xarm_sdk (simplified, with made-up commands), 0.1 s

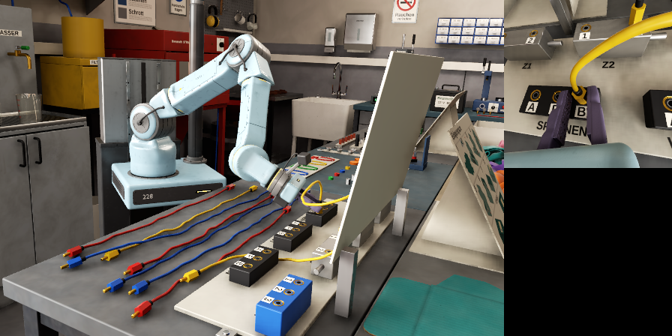R 663 240 52, 60 65 -47, 74 -67 0, 21. Camera 1506 -349 393, -87 43 -24, 43 90 4
arm.set_servo_cartesian([662.5, 239.5, 52.4, -179.9, -62.2, 47.5])
arm.set_gripper_position(253)

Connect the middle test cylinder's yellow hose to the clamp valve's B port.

arm.set_servo_cartesian([657.7, 234.4, 57.4, -179.8, -62.3, 47.4])
arm.set_gripper_position(357)
